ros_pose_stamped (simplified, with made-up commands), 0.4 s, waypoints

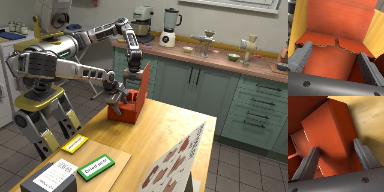R 459 -52 77, 26 37 -89, -7 -91 -40, 65. L 449 147 83, 2 0 -100, 100 7 2, 84. Base. Camera 773 -940 648, -20 86 -47, 96 28 10
right_pose: {position: {x: 0.4591, y: -0.0522, z: 0.0773}, orientation: {x: -0.971, y: 0.063, z: -0.123, w: 0.197}}
right_gripper: {position: 0.0647}
left_pose: {position: {x: 0.4492, y: 0.1465, z: 0.0826}, orientation: {x: 0.682, y: 0.731, z: 0.005, w: 0.009}}
left_gripper: {position: 0.0836}
base: {forward: 0.0000, left: 0.0000, turn_left: 0.000}

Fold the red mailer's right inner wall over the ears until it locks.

right_pose: {position: {x: 0.4635, y: -0.0494, z: 0.0526}, orientation: {x: -0.980, y: -0.014, z: -0.194, w: 0.050}}
right_gripper: {position: 0.0502}
left_pose: {position: {x: 0.4477, y: 0.1489, z: 0.0646}, orientation: {x: 0.688, y: 0.725, z: -0.001, w: 0.000}}
left_gripper: {position: 0.0841}
base: {forward: 0.0001, left: 0.0000, turn_left: 0.000}
